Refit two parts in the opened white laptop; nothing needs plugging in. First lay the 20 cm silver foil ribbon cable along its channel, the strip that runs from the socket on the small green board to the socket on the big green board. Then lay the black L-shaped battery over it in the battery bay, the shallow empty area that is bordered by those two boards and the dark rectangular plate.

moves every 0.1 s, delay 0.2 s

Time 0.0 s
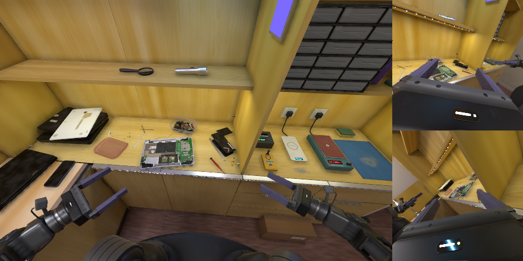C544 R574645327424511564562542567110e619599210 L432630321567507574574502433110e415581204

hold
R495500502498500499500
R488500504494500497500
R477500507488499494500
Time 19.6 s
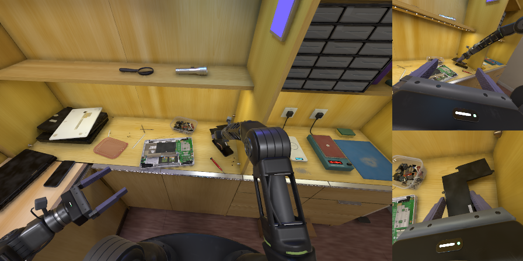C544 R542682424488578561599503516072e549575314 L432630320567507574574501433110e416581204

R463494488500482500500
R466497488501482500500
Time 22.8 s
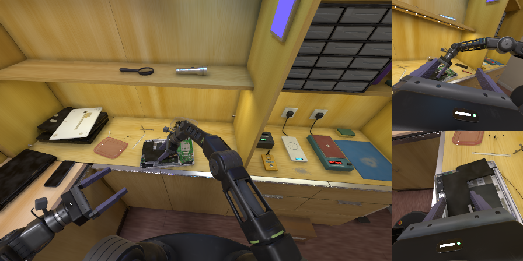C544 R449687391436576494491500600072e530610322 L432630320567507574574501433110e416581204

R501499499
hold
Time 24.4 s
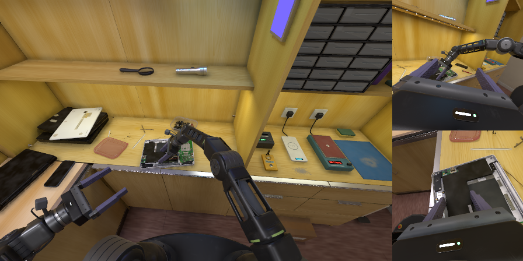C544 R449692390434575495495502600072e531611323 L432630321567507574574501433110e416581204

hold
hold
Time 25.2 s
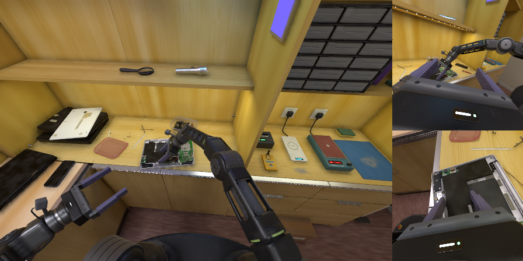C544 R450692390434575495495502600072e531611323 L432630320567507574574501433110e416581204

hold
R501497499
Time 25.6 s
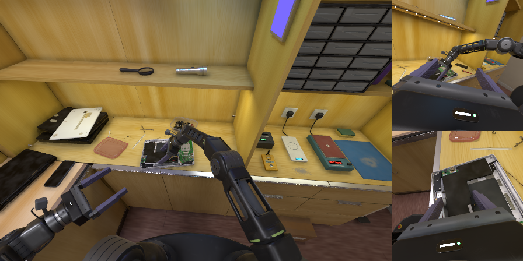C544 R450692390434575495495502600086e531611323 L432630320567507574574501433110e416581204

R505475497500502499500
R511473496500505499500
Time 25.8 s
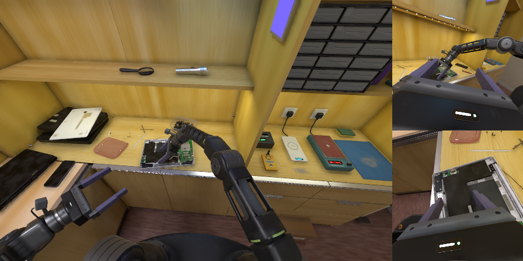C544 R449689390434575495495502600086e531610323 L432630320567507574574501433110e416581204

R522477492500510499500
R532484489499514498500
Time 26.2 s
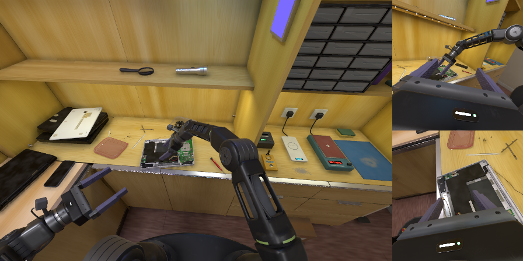C544 R456679388435576503506502600086e537593321 L432630320567507574574501433110e416581204

R537490486499517498500
R537491486499516498500
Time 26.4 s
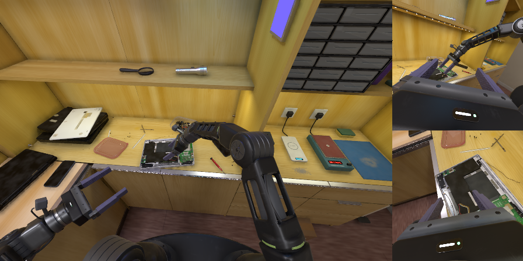C544 R464677386437577511519502598086e542582318 L432630320567507574574501433110e416581204

R537491486499516497500
R538491486499517497500
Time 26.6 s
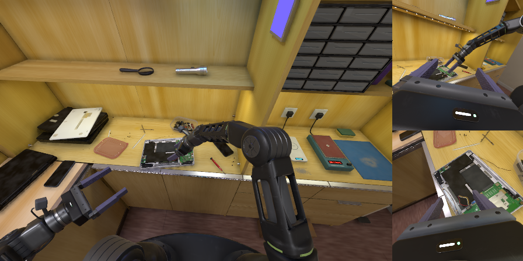C544 R472674383440577519532502595086e548573313 L432630321567507574574501433110e416581204

R537490486499517498500
R537490487499516498500
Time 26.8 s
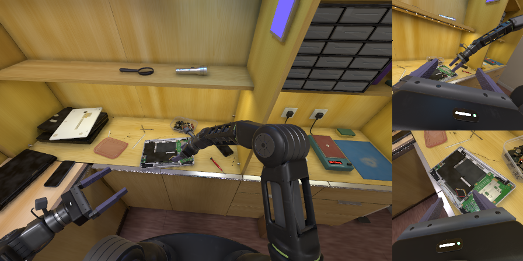C544 R480672380444579526544502590086e552567308 L432630321567507574574501433110e416581204

R536491487500516498500
R534492488500515498500
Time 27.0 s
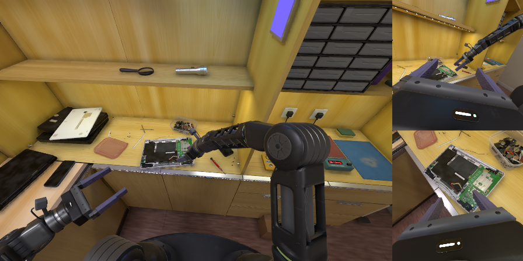C544 R489670378449579533556501583086e556561303 L432630321567507574574501433110e416581204

R525494491499511498500
R516496495499507499500
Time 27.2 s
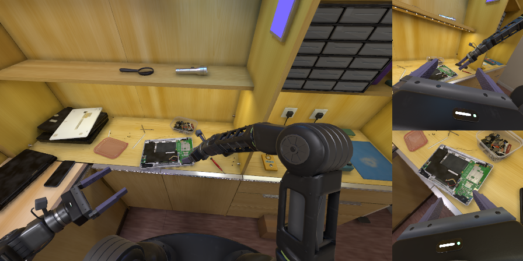C544 R496668375454580539565500576086e559556297 L432630321567507574574501433110e416581204

R507498498
R503500499
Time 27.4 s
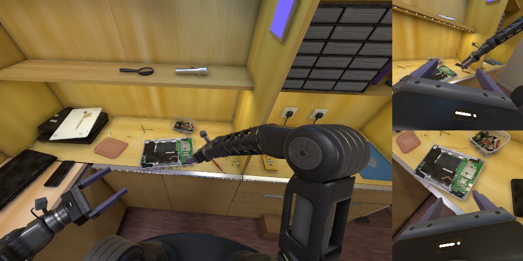C544 R501667373458580542571500571086e559553293 L432630321567507574574501433110e416581204

hold
hold
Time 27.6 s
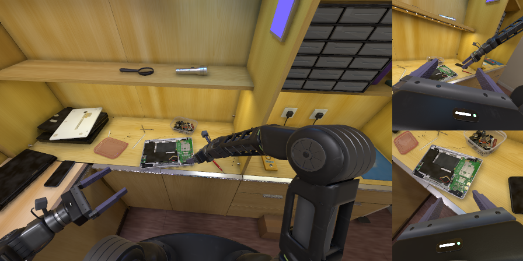C544 R502667373459581542572500570086e560552292 L432630321567507574574501433110e416581204

hold
hold
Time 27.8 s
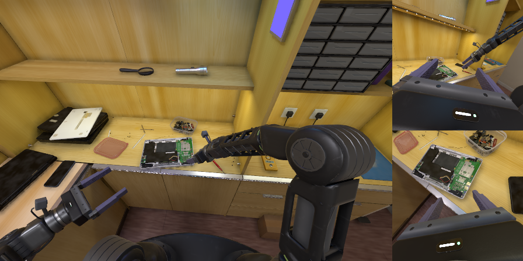C544 R502667373459581542572500570086e560552292 L432630321567507574574501433110e416581204

R500500500
hold
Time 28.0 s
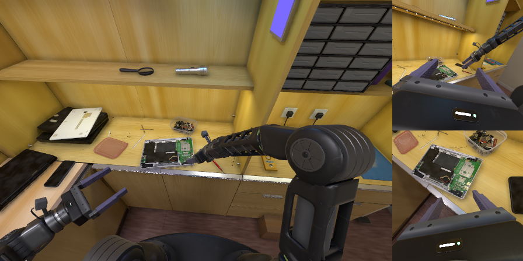C544 R502667373459581542572500570086e560552292 L432630321567507574574501433110e416581204

hold
hold
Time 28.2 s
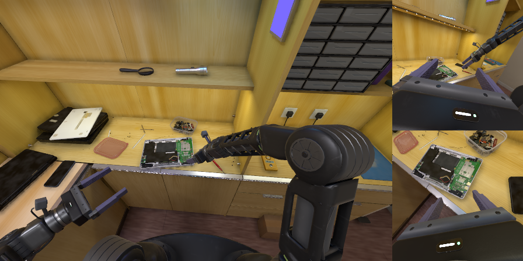C544 R502667373459581542572500570086e559552292 L432630321567507574574501433110e416581204

done
